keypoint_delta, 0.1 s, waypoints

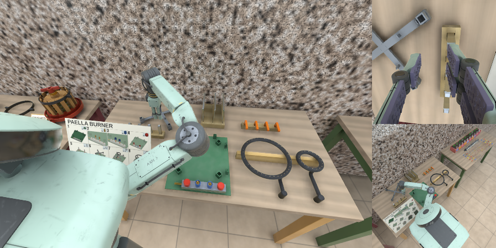R -170 615 681, -3 99 13, -14 13 -98, 34. Base. Camera 785, -2 72 70, 100 3 0

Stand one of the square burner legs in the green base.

R500504498505506480506498479 B499500500
